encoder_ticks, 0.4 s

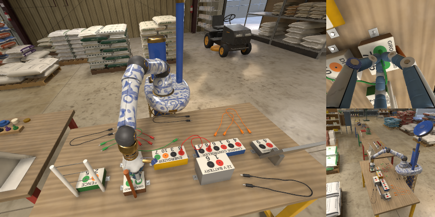R joints 29 61 16 65 -16 54 33, 631 -211 79, 6 0 -100, 71 -70 4, 2, tips 0 -7 146, 10 4 147, -9 4 146. Torso joints 582. Base. Camera 997 -110 714, -80 9 -60, 15 99 -6
2379,2737,2231,2785,1866,2659,2420,2,0,-7,146,10,4,147,-9,4,146,582,0,0,2048

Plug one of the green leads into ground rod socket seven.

2379,2732,2232,2788,1869,2663,2418,0,0,-3,144,1,0,143,1,0,142,581,0,0,2048
